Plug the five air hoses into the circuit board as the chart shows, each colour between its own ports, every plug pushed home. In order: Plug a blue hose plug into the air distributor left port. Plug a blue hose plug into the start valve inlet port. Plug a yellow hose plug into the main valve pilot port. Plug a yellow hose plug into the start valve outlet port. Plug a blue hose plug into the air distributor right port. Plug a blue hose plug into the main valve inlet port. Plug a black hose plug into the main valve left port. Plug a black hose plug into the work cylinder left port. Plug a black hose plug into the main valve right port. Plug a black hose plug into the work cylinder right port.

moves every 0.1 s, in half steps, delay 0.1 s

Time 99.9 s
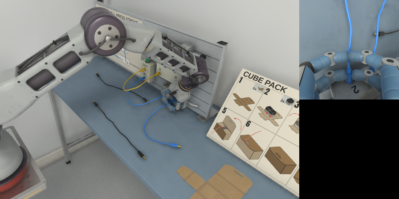C535 R526647458469587539443450565000t518494630i518505631m482511629r482489629e468547401

R510500509
R506500506
R503500503
R501500503
hold
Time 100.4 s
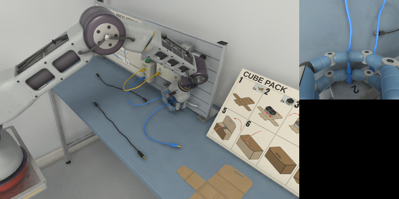C535 R526647458470587540443450565000t518494630i518505631m482511629r482489629e468546401

R503500503
hold
Ri500468469r500530475
R500500500t500513488i500477480m500478484r500522484
Rt500496497i500500494m500497496r500503496
R498500499t500483502i500517499m500512501r500488501
Rt501481501i500522500m500515501r500485501
R500500500t500482502i500521502m500517503r500484502
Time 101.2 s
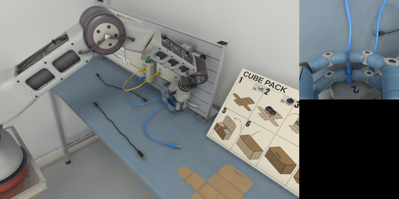C535 R526647458470587540443450565000t518491628i518506629m482511628r482488629e468546400

R501496496t500494500i500510501m500508501r500493501
R506480487i500502501m500502501
R510464474t500502500r500501500
R497464449
R477472426t500501500i500499500
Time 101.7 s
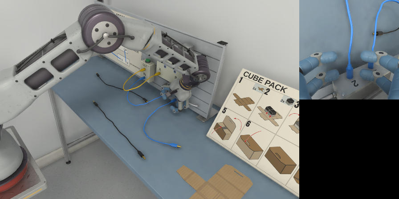C535 R527642455470587540443450565036t518474631i518526631m482526631r482474630e467544398

R462480419495508494500
R453492429490516484500
R456496446487520473500
R464500460484524464500
R468502467482526459500
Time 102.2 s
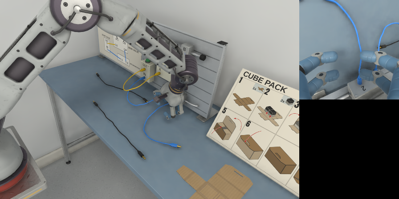C535 R518638436484591538445460573034t518475631i518525631m482525631r482474630e454525388

R469504471483528459500
R469504471485530462500
R466502466488534465500
R458500462495540477500
R452498452502544494500
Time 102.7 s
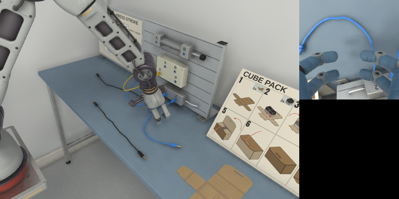C535 R510639426527594521459491591034t518475631i518525631m482525631r482474630e434511387

R462498440506548506500
R479494435506548514500
R507490444502544526500
R537486457497538535500
R553488471494534540500
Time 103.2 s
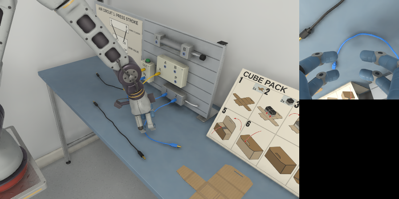C535 R503638411527596511501488599034t518475631i518525631m482525631r482474630e427506382

R557488480492530539500
R559494485494524534500
R559500485494520525500
R545512489496512513500
R527522494499504504500
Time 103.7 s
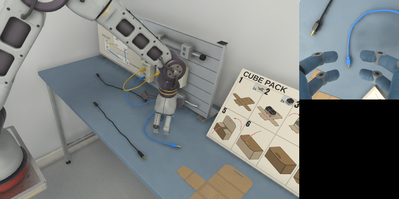C535 R517636405497600502530499595034t518475631i518525631m482525631r482474630e445517383

R511518497
hold
hold
R498520499500498500500t500501500i500498500m500498500r500501500
R498542499500494500500t500504500i500496500m500496500r500505500
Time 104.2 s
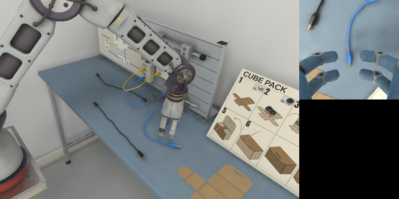C535 R521639404495600502532500595034t518475631i518525631m482525631r482474630e449520383

R497556501500492500500t500505498i500490496m500490496r500509497
R497558501500492500500t501500500i500499500m500499500r500501500
R497556501t500499500i500499500m500499500r500501500
R500546500500498500500t500506498i500489496m500489496r500511496
R500536500t500500501i500501501m500501501r500500501
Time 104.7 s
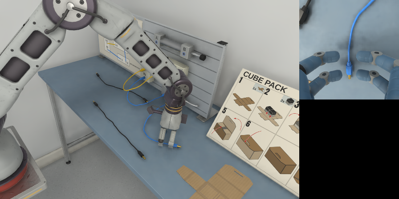C535 R520653404494600502526500596027t519477630i518520630m482520630r482479630e455526385

R500526500t500500501
R500514500
Rm500503501
hold
Rr500498501
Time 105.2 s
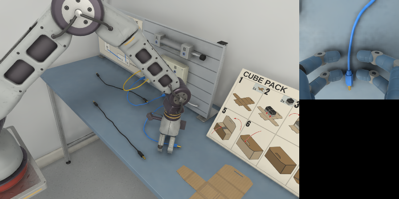C535 R520659404495600502526500597026t519479631i518520631m482520630r482480630e458528386

Rt500503500i500498500m500499501r500501501
Rt500506500i500495500m500496501r500504501
Ri500495500
Rt500504500i500495500m500495500r500505500
Rt500503500i500495500m500495500r500505500
Rt500503500i500495500m500495500r500505500
Rt500503500i500495500m500495500r500505500
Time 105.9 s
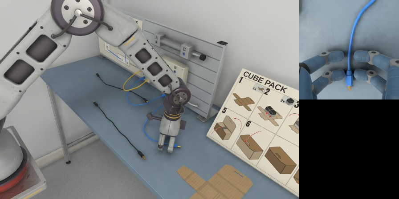C535 R520658404495600502526500597014t519485631i518515631m482515631r482485630e458528386

Rt500503500i500495500m500500499r500499500
Rt500504500i500495500m500501500r500499500
Rt500504500i500495500
Rt500504499i500495499
Rt500504499i500495499
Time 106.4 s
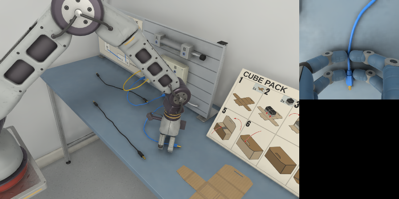C535 R520658404495600502526500597001t519490631i518508631m482514630r482486630e458528386

Rt500504499i500494499
Rt500505499
Rt500504496i500493495m500493497r500506497
Rt500513489i500480484m500480487r500520487
Rt500521481i500470471m500470476r500530476
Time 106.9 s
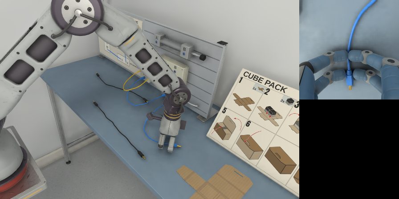C535 R520658404495600502526500597000t518492632i518506632m482514631r482486630e458528386

Rt500523481i500469470m500470475r500531475
Rt500521482i500470472m500472478r500528478
Rt500521482r500529478
Rt500522481i500469471m500471477r500530477
Ri500468470m500470476
Rr500530476
R500496500
R496476501501496498500t500522480
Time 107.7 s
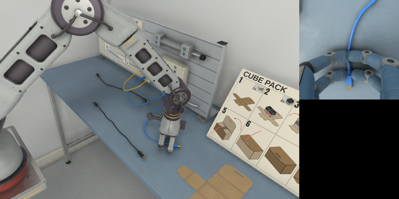C535 R520658404495600502526500597000t519493631i518506630m482511629r482489629e458528386

R487450502501494496500i500468469r500531475
R465430506503488484500t500523480
R443426509505480472500
R427428513507474464500m500469475
R420440515506470460500
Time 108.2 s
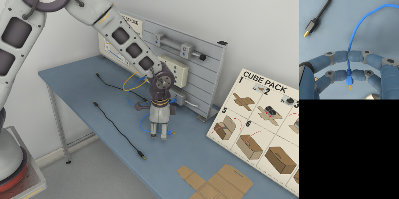C535 R511643406510599505514494599000t519493631i518506630m482511629r482489629e443516383

R417440516506468460500m500469474
R420440521505466464500
R446442540501464471500
R483450560498462480500
R532472566493464489500i500467469
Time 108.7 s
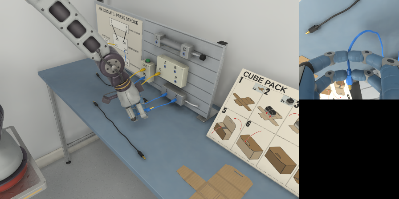C535 R494627414538591516479492597000t519493631i518506630m482511629r482489629e412500377

R570492566487464496500
R582504567482466509500
R574502571478468524500
R553502577475472534500
R533500582476476537500
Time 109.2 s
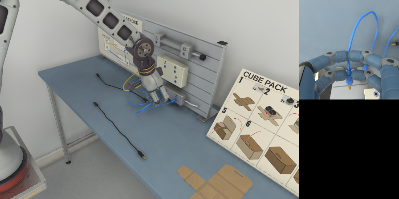C535 R511625433524596513448501586000t519493631i518506631m482511629r482489629e425507387

R517498581479480533500
R510500576483484526500
R513500559489488515500i500467468
R522500538496492507500
R515498519
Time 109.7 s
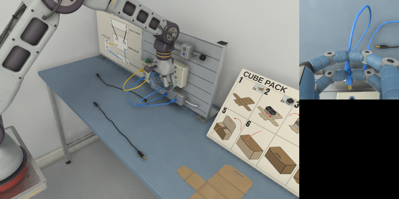C535 R516625451499600499435500576000t519493631i518506631m482511629r482489629e442522403

R506500506
Rr500531474
hold
hold
R503502503
R508502509
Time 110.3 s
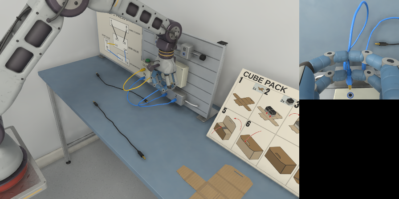C535 R517625453499600500435500576000t519493631i518506631m482511629r482489629e444524405

R513502512
R513502512497500501500
R512500510
R508500507500500500500
R506500506
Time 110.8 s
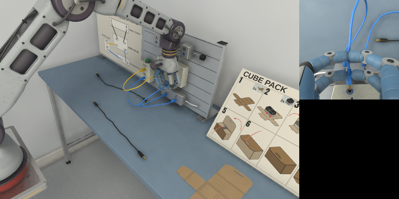C535 R520625456498600498435500576000t519493631i518506631m482511629r482489629e447527407

R506500506
R506500506
R505500504
R503500503
hold
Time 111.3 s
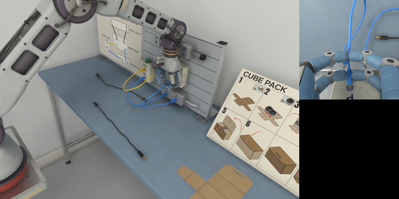C535 R522625457499600499435500576000t519493631i518506631m482511629r482489629e448529408

hold
R506500506
R513500512501500498500
R516500516503500497500
R515500513506500495500
R518500516506500494500
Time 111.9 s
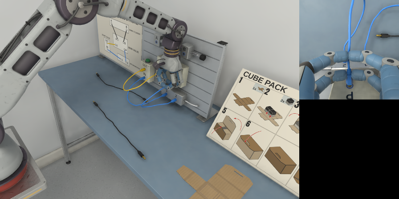C535 R523625458499600499435500576000t519493631i518506631m482511629r482489629e449530409

R518500516504500495500
hold
hold
R510500509
R506500506
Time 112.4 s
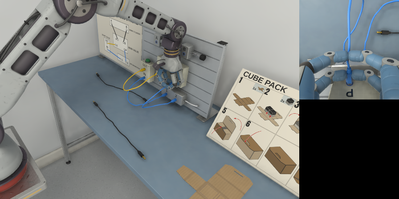C535 R524625459502600502435500576000t519493631i518506631m482511629r482489629e448529408

R505500504
hold
hold
R510500509
R513500512
R516500516
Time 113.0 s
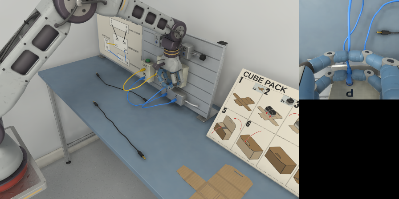C535 R524625459502600502435500576000t519493631i518506631m482511629r482489629e448529408

R518502516
R514500515
R516500516
hold
hold
R512502510
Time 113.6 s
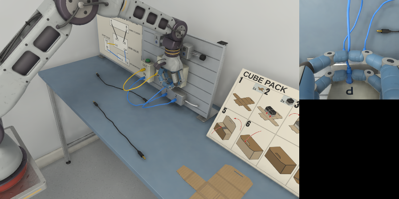C535 R525625459502600502435500576000t519493631i518506631m482511629r482489629e449530409

R508502507
R506502506
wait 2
R503502503t500520482i500470472m500472477r500528477
R500502500t500506492i500487487m500486490r500514490
R498500499t500489498i500510497m500506499r500494499
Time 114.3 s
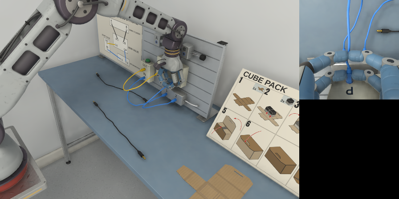C535 R525625459502600502435500576000t519493631i518506631m482511630r482489629e449529408

Rt500482501i500519500m500514501r500487501
Rt500480504i500523502m500516502r500484502
R500496500t500489502i500515502m500512502r500488502
R500476500500498500500t500497500i500506501m500504501r500496501
R495458496501496496500t500502499i500501500
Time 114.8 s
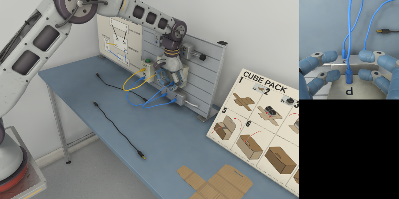C535 R524625459502600502435500576036t519473632i518525631m482525631r482475630e448529408

R467458477505490491500i500499500
R434468463509484484500
R410484472514478475500
R398500491518474468500
R395506507521472465500
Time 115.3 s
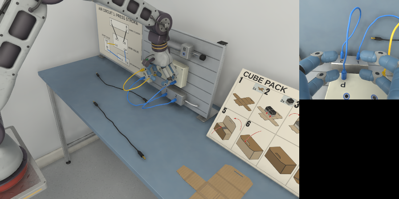C535 R512616454514598510426504568034t519475631i518525631m482525631r482475631e433514399

R395508515521472467500
R397512522517470472500
R399512527511468478500
R406514540504466487500
R414518553498466493500
